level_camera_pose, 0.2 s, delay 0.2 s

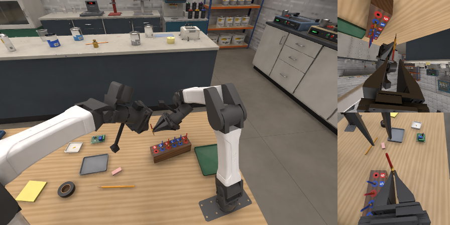R -65 527 480, -73 60 -32, -50 -14 86, 5. L -102 464 440, 50 65 57, -69 -10 71, 28. Camera 1503, 0 66 75, 100 0 0
R484632370427560468450486586005 L474616360550565557431490571028

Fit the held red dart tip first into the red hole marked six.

R484632370427560468450486586000 L476617362550564558431490571028
